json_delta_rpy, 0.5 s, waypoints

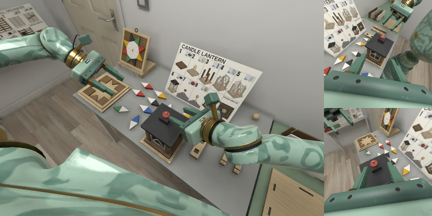R 357 59 1068, 45 72 -53, 85 -53 0, 52. L 371 305 1110, 7 -81 -58, -100 -8 -1, 66. Base. Head 21 54. Camera 108 27 1446, 55 21 -81, 36 -93 0

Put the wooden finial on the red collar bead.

{"right": {"position": {"x": 112.6, "y": -149.7, "z": -73.2}, "rotation": {"roll": -0.4, "pitch": 0.5, "yaw": -28.3}}, "left": {"position": {"x": 0.2, "y": 0.1, "z": -0.2}, "rotation": {"roll": 0.1, "pitch": 0.0, "yaw": 0.0}}, "head": {"pan": -0.1, "tilt": 0.0}}
